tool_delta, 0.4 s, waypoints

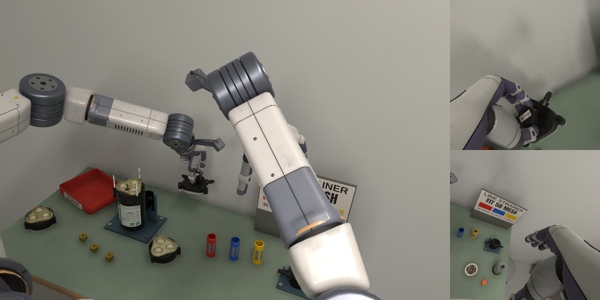R 92 402 592, 0 100 0, 67 0 74, 96, tips 15 -12 123, 21 106 124, 4 106 125, -13 107 122, -28 104 102. L -46 695 999, -1 100 -1, -27 -1 -96, 26, tips 16 -25 124, 24 -67 125, 5 -66 125, -10 -42 56, -22 -41 51. Camera 875, 3 52 86, 100 -6 0

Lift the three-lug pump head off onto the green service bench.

R500499500 L519490605501500493485t502480494i498509497m500511496r500500500l500500500
